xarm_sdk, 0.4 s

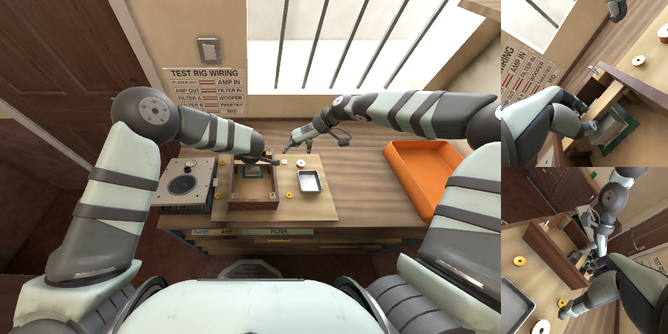R 524 -169 167, 1 1 -100, 0 100 1, 54, tips 12 -6 105, 12 85 105, 6 37 62, -8 34 55. L 536 -10 85, -1 1 -100, -100 0 1, 7, tips 13 -24 104, 13 -51 105, 5 -37 60, -8 -34 53. Base. Head 0 55. Camera 128 -2 637, 57 0 -82, 0 -100 0
right.set_servo_cartesian([524.2, -169.1, 167.4, 179.7, 0.4, -179.8])
right.set_gripper_position(574)
right.move_thumb(12.5, -6.3, 104.5)
right.move_index(12.4, 84.7, 104.9)
right.move_middle(5.6, 36.7, 61.8)
right.move_ring(-8.2, 33.9, 55.4)
left.set_servo_cartesian([536.4, -10.2, 85.2, 179.6, 0.5, -89.8])
left.set_gripper_position(78)
left.move_thumb(12.9, -24.0, 104.1)
left.move_index(13.3, -51.2, 104.9)
left.move_middle(5.5, -36.8, 60.3)
left.move_ring(-8.4, -33.7, 53.4)
base.move(0.0, 0.0, 0.0)
head.move(0.1, 55.0)

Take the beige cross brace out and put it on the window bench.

right.set_servo_cartesian([523.9, -169.0, 167.6, 179.6, 0.4, -179.8])
right.set_gripper_position(568)
right.move_thumb(12.8, -5.6, 104.2)
right.move_middle(5.6, 36.8, 61.2)
right.move_ring(-8.2, 33.4, 55.9)
left.set_servo_cartesian([536.0, -10.9, 112.0, 179.6, 0.5, -89.9])
left.set_gripper_position(0)
left.move_thumb(13.8, -41.3, 98.5)
left.move_index(15.3, -35.3, 99.0)
left.move_middle(5.5, -36.8, 57.1)
left.move_ring(-8.4, -33.8, 50.5)
